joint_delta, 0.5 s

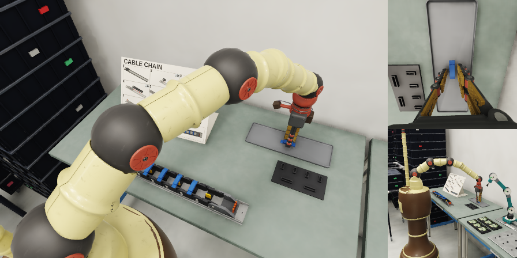R joints 25 55 23 49 0 53 63, 730 -329 30, 0 0 -100, 100 3 0, 28. Torso joints 313. Base. Camera 37 -313 824, 56 35 -75, 45 -89 -8

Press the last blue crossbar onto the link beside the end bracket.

R500501500500500499500479
